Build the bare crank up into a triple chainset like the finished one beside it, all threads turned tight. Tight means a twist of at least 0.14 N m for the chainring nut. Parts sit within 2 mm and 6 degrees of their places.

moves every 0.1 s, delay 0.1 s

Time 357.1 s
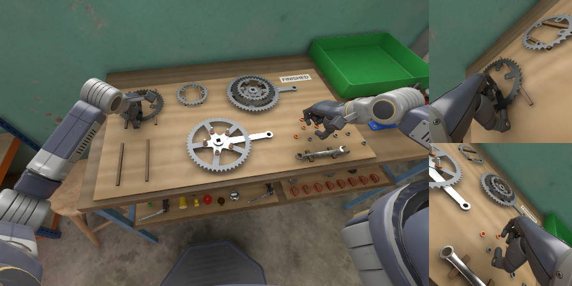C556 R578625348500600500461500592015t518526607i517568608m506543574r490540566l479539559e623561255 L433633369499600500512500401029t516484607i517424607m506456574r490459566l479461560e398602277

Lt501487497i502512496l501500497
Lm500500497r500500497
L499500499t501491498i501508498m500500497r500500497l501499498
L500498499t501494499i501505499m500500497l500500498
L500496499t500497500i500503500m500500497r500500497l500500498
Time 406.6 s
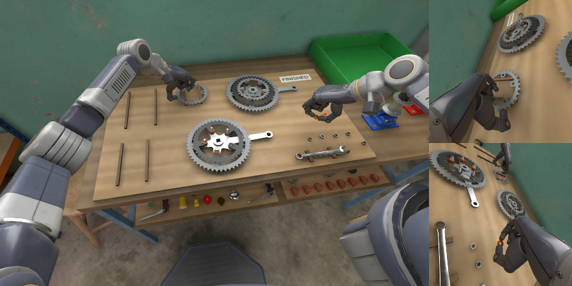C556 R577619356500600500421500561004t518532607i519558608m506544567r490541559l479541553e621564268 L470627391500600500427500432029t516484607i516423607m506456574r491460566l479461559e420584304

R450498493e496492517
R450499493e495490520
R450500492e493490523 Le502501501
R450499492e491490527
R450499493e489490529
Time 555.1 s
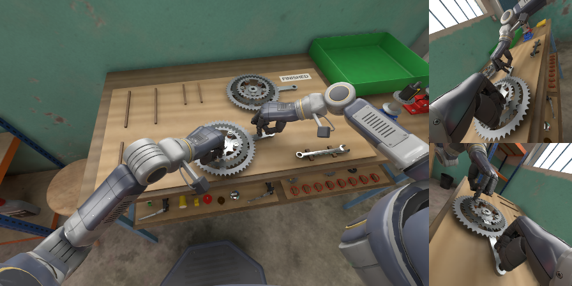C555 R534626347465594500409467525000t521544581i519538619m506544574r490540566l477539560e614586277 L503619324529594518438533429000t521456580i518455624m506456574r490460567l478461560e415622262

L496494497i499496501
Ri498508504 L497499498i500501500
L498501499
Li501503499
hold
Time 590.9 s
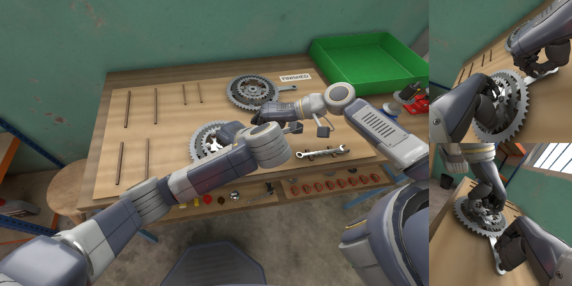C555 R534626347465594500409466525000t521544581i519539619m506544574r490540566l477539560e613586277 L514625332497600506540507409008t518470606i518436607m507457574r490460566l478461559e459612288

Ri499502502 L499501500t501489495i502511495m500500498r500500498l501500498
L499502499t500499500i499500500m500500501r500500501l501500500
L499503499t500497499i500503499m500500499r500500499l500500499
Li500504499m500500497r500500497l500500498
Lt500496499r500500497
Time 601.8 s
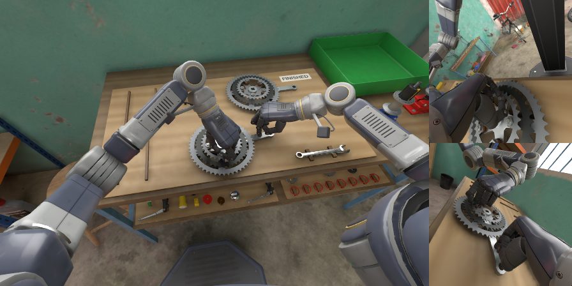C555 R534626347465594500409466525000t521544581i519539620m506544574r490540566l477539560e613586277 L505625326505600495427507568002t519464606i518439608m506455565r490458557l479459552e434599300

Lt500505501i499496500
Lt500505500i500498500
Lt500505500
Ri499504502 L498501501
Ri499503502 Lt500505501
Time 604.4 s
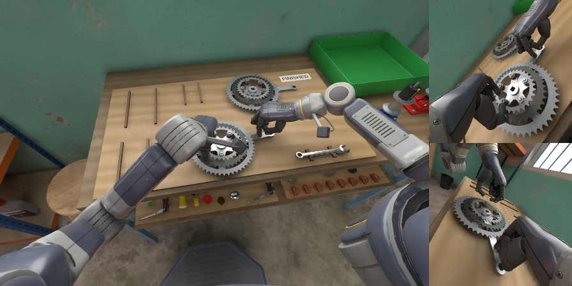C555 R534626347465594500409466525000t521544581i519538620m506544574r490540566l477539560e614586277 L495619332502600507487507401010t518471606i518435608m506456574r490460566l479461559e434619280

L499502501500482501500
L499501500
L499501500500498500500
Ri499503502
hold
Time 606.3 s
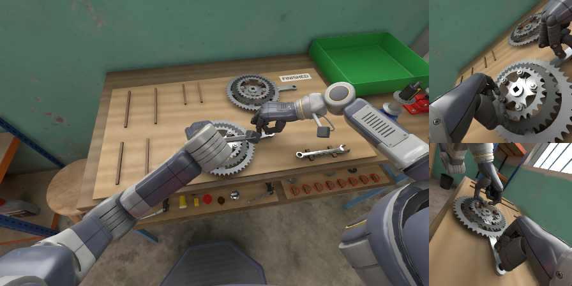C555 R534626347465594500409466525000t521544581i519538620m506544574r490540566l477539560e613586277 L494625333499600507519507402010t518471606i518435608m506456574r490460566l479461559e439619280

L499500501t500495498i501506497m500500499r500500499
Ri499504502 L499501501t500497500i500503500m500500501r500499500
Lt500495498i501506498m500500499r500500499l500500499
Ri499503502 L500502500t501489495i502511495m500500497r500500497l500500497
L500502499t502485492i503515491r500500497
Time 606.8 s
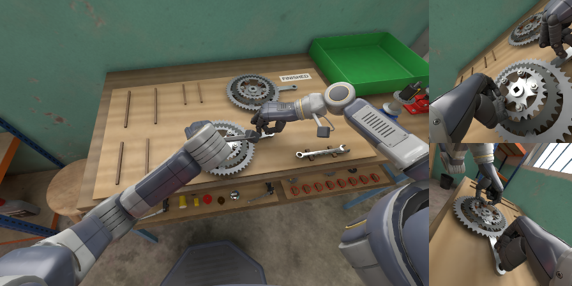C555 R534626347465594500409466525000t521544581i519538619m506544574r490540566l477539560e614586277 L494625333499600507519508402002t518466605i518440607m507457574r490460566l479461559e439620280

L500502499t500502502i500497501m500500501r500500501l500500501
Ri499503502 Lt500503502i499497501r500500502l500500502
Lt500504503i498497502
Lt499504502i498498501r500500501l500500501
Ri499504502 Lt500503502i500504501
Lt500502501i501505500
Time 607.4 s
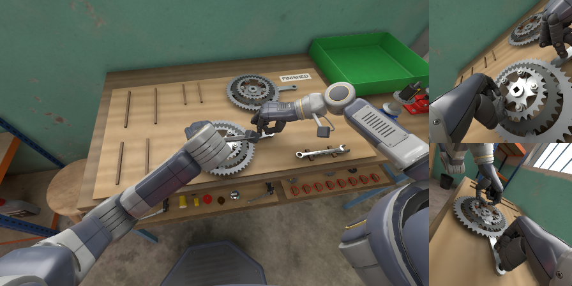C555 R534626347465594500409466525000t521544581i519538620m506544574r490540566l477539560e613586277 L494625333499600508519508402004t517466606i518438609m507457574r490460566l478461559e438620280

Ri499505502 Li500503500
Lt501490495i502511493m500500499r500500499l501500499
Ri499506503 Lt503478488i505520485m500500497r500500497l501500497
Lt504472480i507527477
Lm500500497r500500497
Lt504472480i507528477m500500497r500500497l501500498
Ri498507503 Lm500500497l501499498
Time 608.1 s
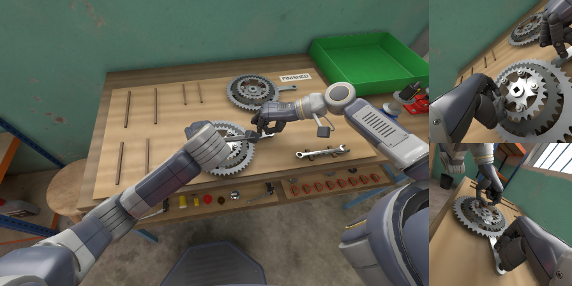C555 R534626347465594500409466525000t521544581i519538620m506544574r490540566l477539560e614586277 L493625333499600508519508402002t518465605i518439609m507456571r490460563l479461557e438620280

L500501498i507529476m500500497r500500497l500499498
L500501498499503500500m500500497r500500497l500500498
Ri498508503 L500501499499519500500m500500497l500500498
L499501500499537500500m500500497r500499497l500499498e475506483
L500501500500546500500l500499498
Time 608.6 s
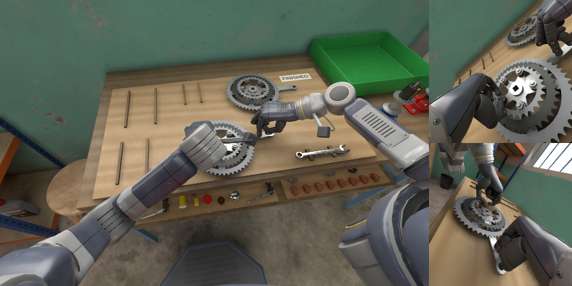C555 R534626347465594500409466525000t521544581i519539620m506544574r490540566l477539560e613586277 L493625333500600507507507400001t518463606i518438609m507456566r490460559l479460553e436621278

L502501500500548500500i508530475m500499498
L503501499500548500500
Ri498508504 L505501498500548500500t502476481r499499499l500499499
Ri498507504 L506501498499548500500t502476481i508531475m500499499
L506500499499548499500t504478484i505522484r500498499
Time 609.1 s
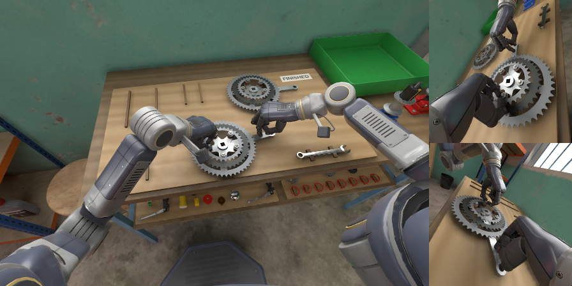C555 R535626347466594500409467525000t521544581i519537618m506544574r490540566l477539560e614586277 L493625334504600505429507430000t518457602i519446605m507455563r490459557l479459551e424620273

L505500499499548499500
L504501498500546500500t500508505i500501504m500502512r500502510l501503509
L503501497500538500500t501496499i501507498m500502510r500502509l501503508e500478526
L502502496500528500500t503485490i504516489m500501506r500501505l500501504
L501503496500518500500t505473480i506523479m500500497r500499498l500499498
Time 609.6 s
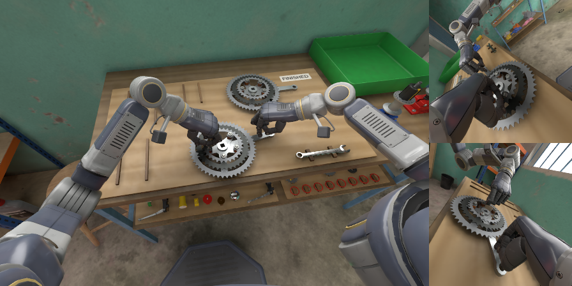C555 R534626346465594499409467525000t521544581i519537619m506544574r490540566l477539560e614586277 L494625335507600500400507505000t518459604i519449607m507457571r490460563l479461557e419608287

Lm500500497r500500497
Lm500500497r500500497l501499498
R500500500500500500500 L500500500500500500500t505474479i506524479m500500497r500500497l500499498
Ri498508504 Lt505475479l500499498
Lt505475478i506524478m500500497r500499497l500500498
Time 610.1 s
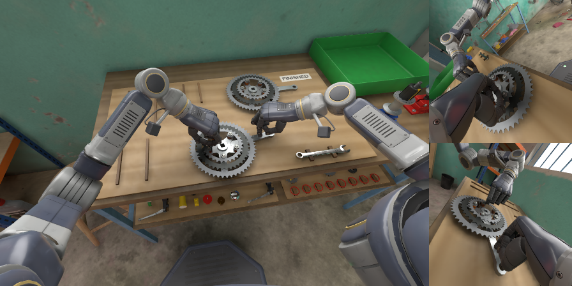C555 R534626346466594499409467525000t521544581i519540621m506544574r490540566l477539560e614586277 L494624335508600499402508520000t518457605i519448607m507457567r490459560l479459555e420605291

Ri499505502 Lt505476477i507524477m500500497l500499498
Li507523477m500499498r500499498l500499498
Ri499505502 Lt505478478i507522478m500499498r499499498l500499498
Ri499505502 Lt504481482i506519482m500499497r499499498l500499498
Ri499505502 L499500499t503485486i505515487r500499498
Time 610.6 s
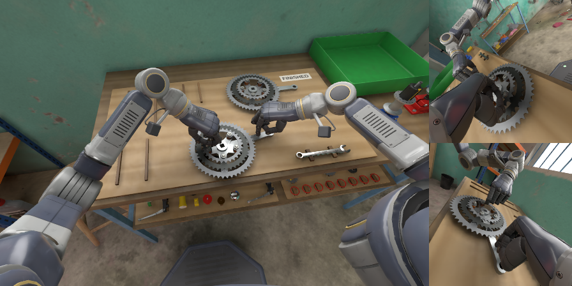C556 R534626346465594499409466525000t521544581i518544623m506544574r490540566l477539560e613586276 L494624335508600499402508520000t518457605i519448607m507456563r490458556l478458551e420605290

R498498498 Lt502490490i504511491m500499497r500499498l500499498
R498494498i499503501 Lt501494494i502507494m500499497r500499498l500499498
R499490499 Lt501498497i502502498r500499498
R499487499 Lt500503500i501497501m500499498r500499498l499499498
R501492498500494500500 Lt499505501i500496502m500500502r500499501l500501501
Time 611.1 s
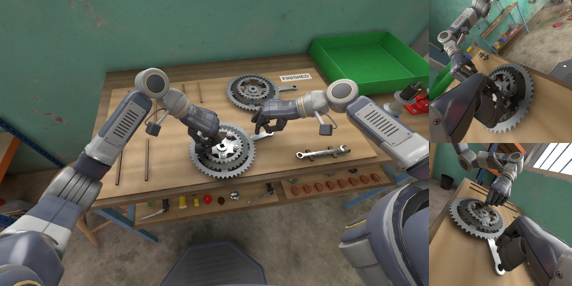C556 R534623346465594499409467525000t521544581i517548624m506544574r490540566l477539560e614585276 L494624334508600499402508520000t518459603i520448605m507455559r490457553l478457549e420605290

R503500497500487500500e495496516 Li499496502m499501505r500501504l501502503
R502503497500488500500 Lt501494497i501505497m499502507r500501505l502503505
R501502498500493500500 Lt503481489i504517488m500501506r500502504
Lt506472479i506525478m500500502r500500502
Lt504477483i504520483m500499498r499499498l500499499
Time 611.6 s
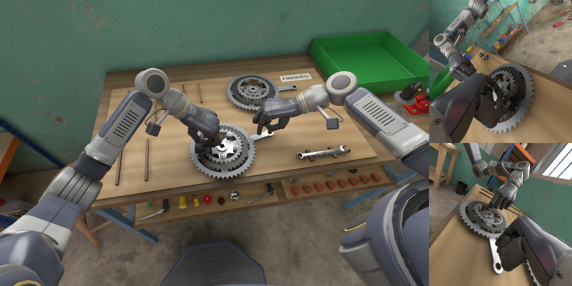C556 R535623345466594494406466510000t521544581i517548624m506544574r490540566l477539560e613584281 L494624334508600499402508520000t517459603i520449605m506456566r490458558l479459553e420605290

Lt504482487i505517487r500499497l500499498
Lt503486490i504513490m500500497
Lt502490492i503509493m500499497r500499498l500499498
Lt502495496i502505497r499499498l500499498
Lt501499499i501501500m500499497r499499498
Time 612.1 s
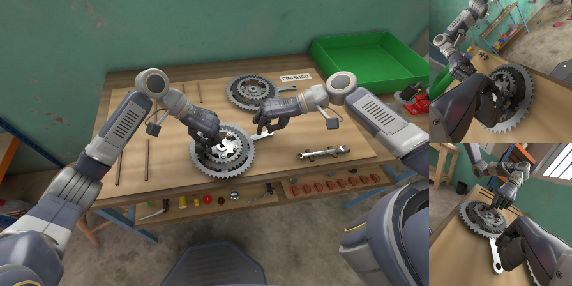C556 R535623345466594494406466510000t521544581i517548624m506544574r490540566l477539560e612584281 L494624334508600499402508520000t517458603i519448606m506455561r490457555l478458550e420606290

R499502500501499499500 Lt500504501i500497502m500499498r500499498l500499499
R499505501 Lm500501502r500500501l500501501
R499507501 Lt500503501m500502505r500501503l501502503
R500507500 Lt501493496i501506496m500502507r500502505l501502505
R500506499 Lt503481488i504517487
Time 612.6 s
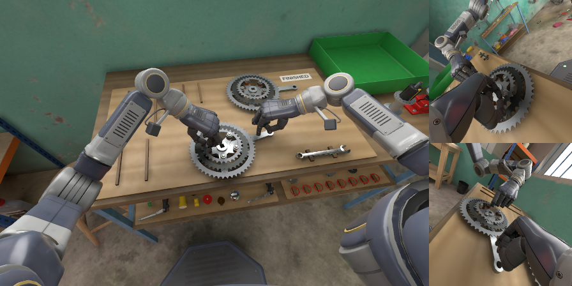C556 R535625346467594494406467509000t521544581i517548624m506544574r490540566l477539560e612584282 L494624334508600499402508520000t517462604i520446607m506456563r490457556l478459551e420606290

R499506499 Lt506473479i506524478m500500501r500500501l501500501
R499507499i499504502 Lt505477483i505520483m500500497r500499498l500499498
R500509499 Lt505481487i505517487
R500510499i499504501 Lt503485490i504513490r500499498l500499498
R499510499i500501501 Lt503490493i503510493m500499497r500499498l500499498
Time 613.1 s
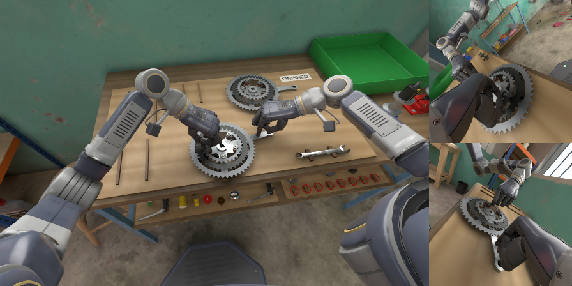C555 R535626347466594495406466509000t521544581i517548624m506544574r490540566l477539560e611586282 L494625335508600499402508520000t517458604i519449606m506456563r490457557l478458551e420606291

Lt502494496i502506496r500499498
Ri499503501 Lt501499498i501501499m500499497r500499498l500499498
Ri500501500 Lt500503500i500497501m500499498
Lt500505501i498495502m500501500r499500500l500501500
Ri500503501 Lt499510503i498490503m500502506r500502504l502503503
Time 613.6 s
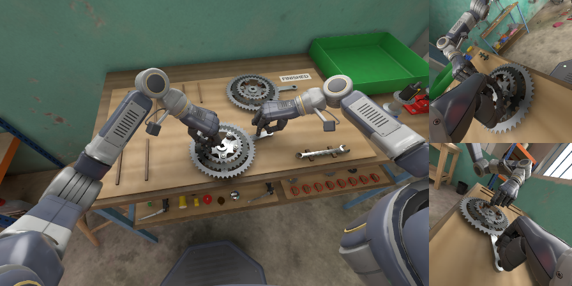C555 R535626347465594494406466509000t521544581i517547624m506544574r490540566l477539560e611586282 L494625335508600499402508520000t517460603i521448606m506454560r490456554l478457549e420605291

Ri499504501 Lt500513502i498486502m500504510r500503509l502504507
Ri500501500 Lt500511502i498486502m500501509r500502507l501503510
Lt500506500i498491500m500500506r500501504l500501507
Ri499504501 Lt500501500i499498500m500499506r500500502
Ri499503501 L499499500r500500502
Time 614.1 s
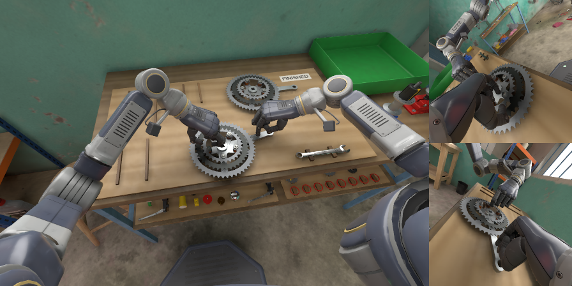C555 R535626347465594494406466509000t521544581i518548624m506544574r490540566l477539560e611586282 L494625335508600499402508520014t517474606i518432608m506457570r490459562l479461559e420606291

Ri500496499 L499498500i500502500m500499503r500500502l500500501
Ri501495499 L500495500r500500502
Ri501493498 L500492500t501499501
Ri501496499 L500492499500495500500i500501500
Ri501494498 L500495499500488500500r500501501
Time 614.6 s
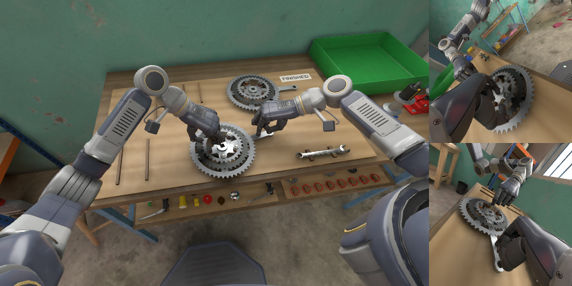C555 R535626347465594494406466509000t521544581i518546624m506544574r490540566l477539560e611586282 L494622335508600499402508519012t517473606i518434608m506456574r490459565l478461560e420605291

Ri501493497 L500497499500481500500t500499500i500501500
L500496499500474500500
Ri501494497 L500496498500467500500
Ri501494497 L500496497500462500500
Ri501493497 L501496496500459500500
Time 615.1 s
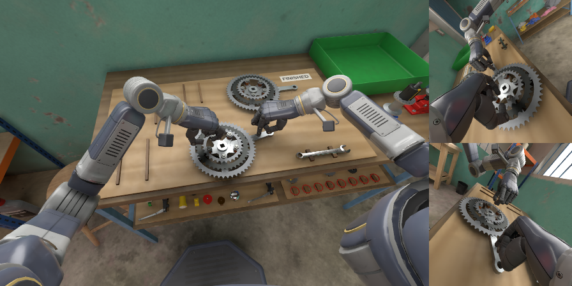C555 R535626347465594494406466509000t521544581i518544623m506544574r490540566l477539560e612586282 L494620334507600503404508471011t518471607i518435608m506456574r490460566l478461560e419611284

L501497495500458500500
Ri501492497 L501498495499458500500e512509494
Ri501494497 L501499495499458500500e515505501
Ri501495497 L501500495500458501500
L501501495500458501500
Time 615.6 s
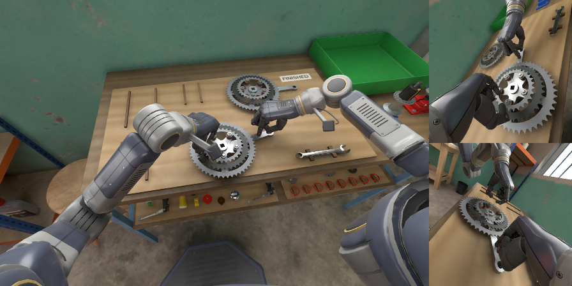C555 R535626347465594494406466509000t521544581i518544623m506544574r490540566l477539560e611586282 L494619332503600506453507412011t518471606i518435608m506456574r490460566l478461560e424617278

Ri501496498 L501502496500458500500
L501503496500458500500
Ri501496498 L501503498500467501500
Ri501495498 L500502499500480501500
L499501500499491500500
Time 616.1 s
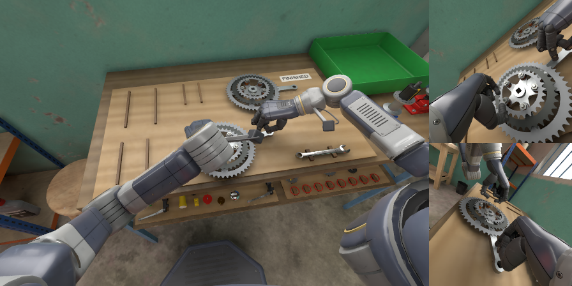C555 R535626347465594495406466509000t521544581i518546623m506544574r490540566l477539560e611586282 L494620330498600507521508402011t518471606i518435608m506456574r490460566l478461560e438617284

hold
Ri501492497
Ri501491496
Ri502490495
Ri502490495
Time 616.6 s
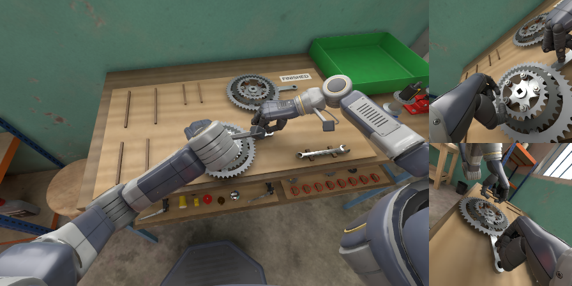C555 R535626347465594495406466509000t521544581i518545623m506544574r490540566l477539560e611586282 L494620330498600506525507403011t518471607i518435608m506456574r490460566l478461560e441616285

Ri502491496
hold
Ri502491496
hold
hold
L501502501500518500500e483503494
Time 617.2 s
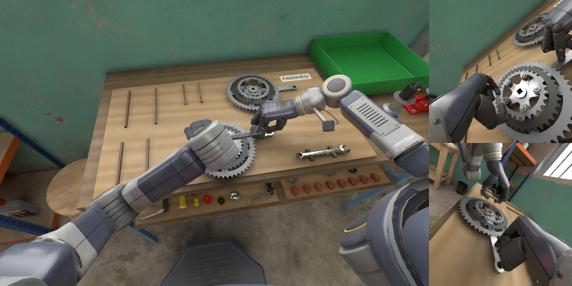C555 R535626347465594494406466509000t521544581i518544623m506544574r490540566l477539560e611586282 L494620330498600506525507403011t518471606i518435608m506456574r490460566l478461560e441616285

Ri502492496 L501504501500537500500
L499503501500543500500
Ri501492496 L499501501501544500500e469505481
Ri499492496 L500503500501544500500
Ri499495497 L500506500500541499500
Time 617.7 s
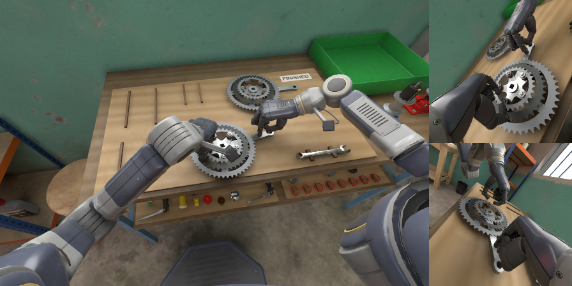C555 R535626346465594494406466509000t521544581i519541622m506544574r490540566l477539560e612586282 L495622330502600506458507409011t518471606i518435608m506456574r490460566l478461560e427619278

Ri500496498 L500507501500525499500
L500507501500509499500
Ri501495498
hold
Ri501496498
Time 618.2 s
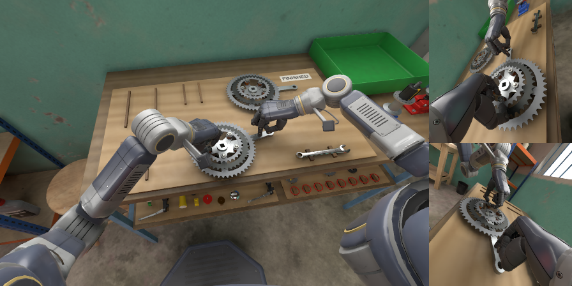C555 R535626347466594494406466509000t521544581i518541622m506544574r490540566l477539560e611586283 L495625331505600505432507427011t518471606i518435608m506456574r490460566l478461560e422619274

hold
Lt500497500i500504500
Ri499498499 L500500500t500497499i500504499
Ri499499499 L500501501t501489495i502511494m500500497r500499498l501499498
Lt500499499i500503499m499500500r500499500l501500500
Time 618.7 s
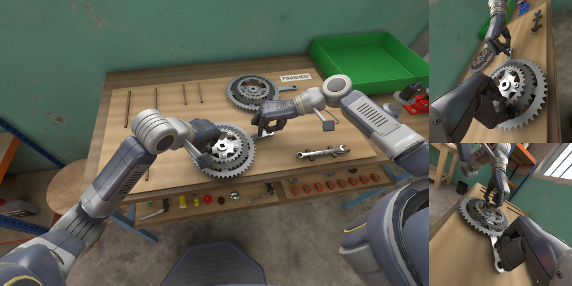C555 R535626347466594494406466509000t521544581i519540621m506544574r490540566l477539560e611586283 L495625331505600505433507426007t518469606i518438608m506456574r490460566l478461560e422619274

Lt500495498i501506498m500500498r500500498l501500498
L499502500t500497499i501506498m500500497r500500497l500500498
L499503499t500494498i501507497
Lt499503502i499498501m500500502r500500502l500500502
Lt499504503i499497502m500500502r500500502l500500502
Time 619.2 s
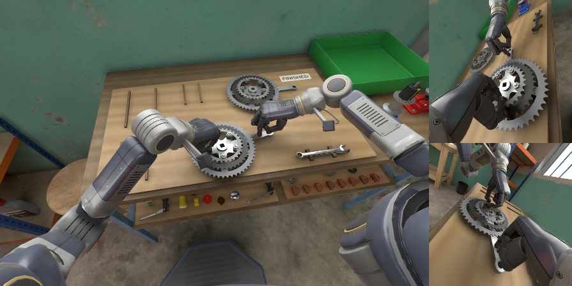C555 R535626347466594494406466509000t521544581i518541622m506544574r490540566l477539560e611586283 L495625331505600506433507426002t518465604i518440606m506456570r490459562l479461557e421620274

Ri500497499 Lm500500502
Lm500500502r500500501l500500501
Lt500498501i500504500
Lt500497501i501505500
Ri500498499 Li501506500
Ri500499499 L500502500t500498500i500500499
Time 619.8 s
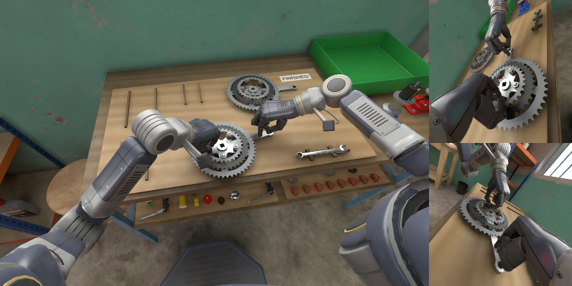C555 R535626347466594494406466509000t521544581i518541622m506544574r490540566l477539560e611586283 L494625331505600505433507426002t517465606i518439609m506457574r490460566l479461560e422620273

Ri499499500 Lt501497498i501506497
Ri499500500 Lt502485490i503517489m500500497r500500498l500500498
Lt504476483i506525481r500500497l501500497
Lt504474480i506527478m500500497
Ri499501500 Lt504473480m500500497r500500497l501499497
Ri499502500 Li506528478m500500497r500500497
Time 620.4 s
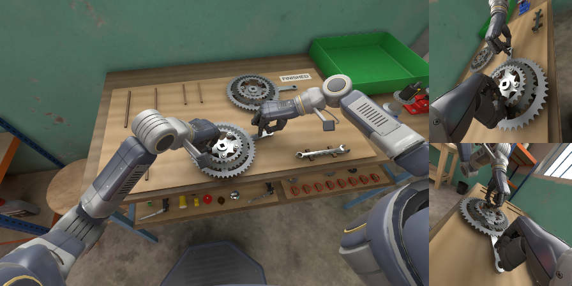C555 R535626347466594494406466509000t521544581i518541622m506544574r490540566l477539560e611586283 L494625331505600505433507426000t518464605i519440608m506457571r490460563l479461557e422620273

Ri498502501 Lm500500497l500500498
Ri498502501 L500502499m500500497r500500497l500500498
L500502499500501500500
L500501499500509500500m500500497r500499497l500499498
Ri498503501 L500501500500517500500
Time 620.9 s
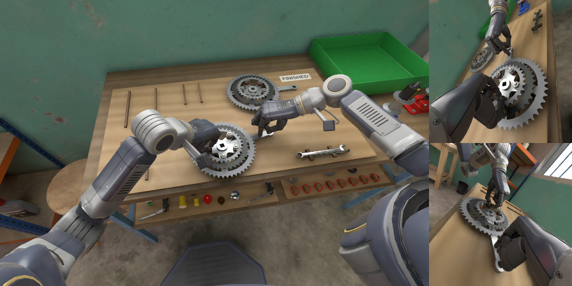C555 R535626347466594494406466509000t521544581i518542622m506544574r490540566l477539560e611586283 L494625331505600505432507427000t518463606i518440608m506457567r490460559l479460554e421620273

L500501500500517500500
Ri498504501 L500501499500514500500t503474479m500499498r499499498l500499498
L500501499500509500500
Ri498504501
hold
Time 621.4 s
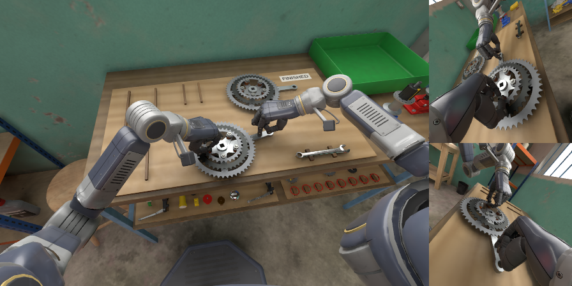C555 R535626346466594494406466509000t521544581i518542622m506544574r490540566l477539560e611586283 L494625331506600504417507445000t519463606i518439608m506456564r490458556l478459551e419617275

hold
L500501499500506500500
L500501499500511500500
Ri498502501 L500501499500512500500
L500501499500510500500
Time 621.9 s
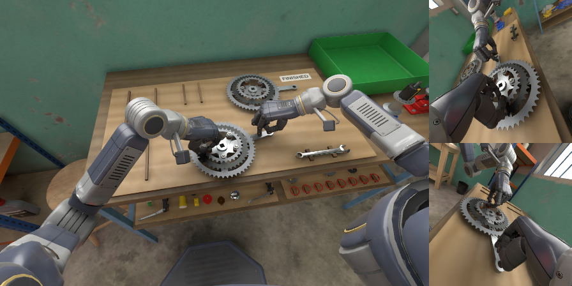C555 R535626346466594494406466509000t521544581i518543622m506544574r490540566l477539560e611586283 L494625331506600503412507454000t519463606i518439608m506456563r490458556l478459551e418616276

Ri499501501
Ri499500500 L500501499e497497502
hold
hold
Lt501479486i505523484r500499500
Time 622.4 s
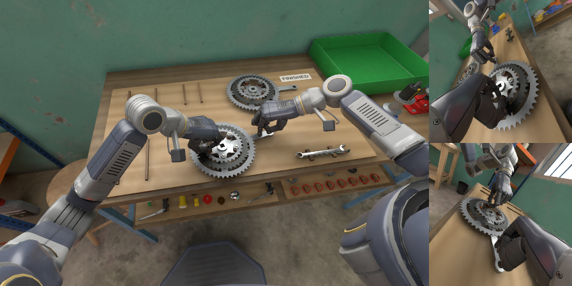C555 R535626346466594494406466509000t521544581i518542622m506544574r490540566l477539560e611586283 L494625331507600503409507459000t519463606i518439608m506456563r490458556l478459551e417615278

Ri499500500 Lt500492496i502509496
Lt500501500i500499500r500501500
Lt500502500i500498500r500501500
Ri499499500 Lt500504500i499496500
L500501499t500505500i499496500
Lt499507500i499496499m500501505r500502502l500500503
Lt499507501i500498499m500501507r500501506l500501503
Ri499501500 Lt498507501i500500499m500501508r500501505l501502506
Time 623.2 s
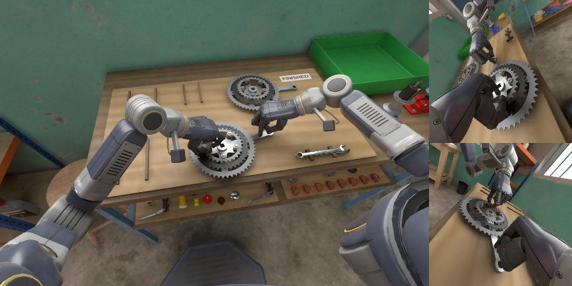C555 R535626347466594494406466509000t521543581i518541622m506544574r490540566l477539560e611586283 L494625331506600503409507460007t519467605i517435608m506456564r490459556l478459551e417615278

Ri499501500 Lm500500506l500501504
Ri499502500 Li500501500m500500504r500499504l500500503
L500500500t499502501l500500502
L500498500t499501501r500499503
L500495500r500500502
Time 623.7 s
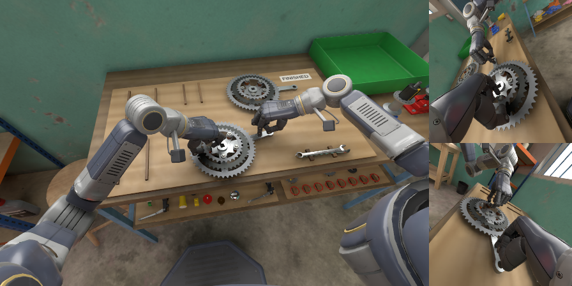C555 R535626347466594494406466509000t521544581i518542622m506544574r490540566l477539560e611586283 L494625331506600503409507460013t517473606i517434608m506457573r490460564l478460557e417615278

L500493500t500498500l501500501
L500491500500496500500t501497500
Ri499501501 L501490501500490500500m500500501r500500501
Ri499500501 L501491504500482500500l500501501
Ri499499500 L502493507500474500500
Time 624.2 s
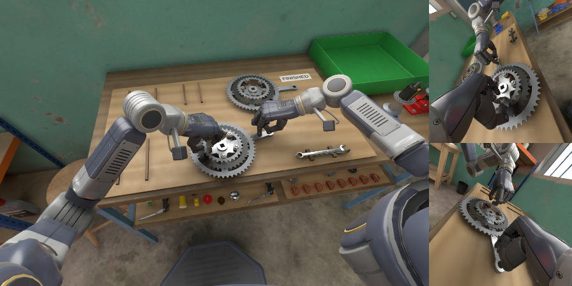C555 R535626347466594494406466509000t521544581i518542622m506544574r490540566l477539560e611586283 L495621331506600503412507453011t517472607i517434608m506457574r490460566l479460559e417614280

L503495509500467500500
L504497511500463500500
Ri499500500 L505499513500461500500
Ri499501500 L505500514500461500500
L504502514500461500500e526491520
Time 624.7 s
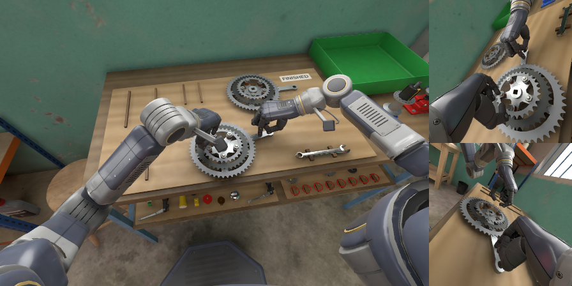C555 R535626347466594494406466509000t521544581i518541622m506544574r490540566l477539560e611586283 L496619337503600506456507411010t517471607i517434608m506457574r490460566l479461560e425615283

Ri499502500 L504503513500462501500
L503502508501473501500
Ri499501501 L501502503501485500500
Ri499501501 L499502501
Ri499500500 L499501501500498500500
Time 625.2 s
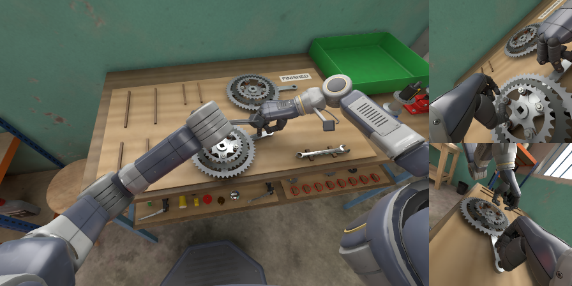C555 R535626346466594494406466509000t521544581i518542622m506544574r490540566l477539560e611586283 L497620342499600507510507401010t517471607i517434608m506457574r490460566l479461560e437611290

L500500500
hold
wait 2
Ri499499500
hold
Ri500499500
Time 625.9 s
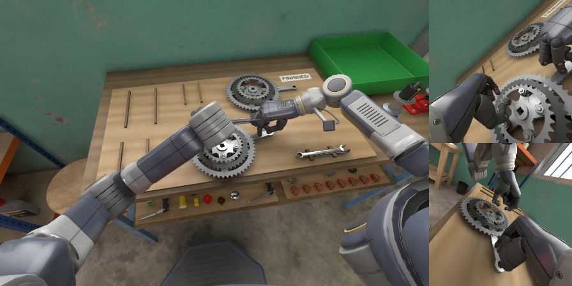C555 R535626347466594494406466509000t521544581i518542622m506544574r490540566l477539560e611586283 L498620342499600507512507401010t517471607i517434608m506457574r490460566l479461560e438611291

L500501500
L500506501500498500500
Ri499500500 L500511501500496500500
Ri499501500 L500511500500496500500
L500508500
